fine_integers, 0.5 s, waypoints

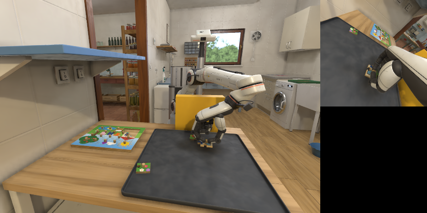R 652 159 42, 0 -4 -100, -15 -99 4, 0, tips 25 51 154, 26 78 156, 9 62 97, -14 57 87, -30 56 78. Base. Camera 1303 81 377, -95 -18 -26, -19 98 -1
65211,15875,4173,30882,-2366,6,0,2451,5106,15380,2607,7823,15641,930,6224,9682,-1393,5672,8665,-2953,5631,7801,0,0,0

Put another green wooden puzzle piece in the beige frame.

62580,4346,5886,30888,-2377,-14,122,2546,5781,15091,2724,7161,15334,935,6231,9017,-1382,5830,8028,-3014,5821,7310,13,17,1
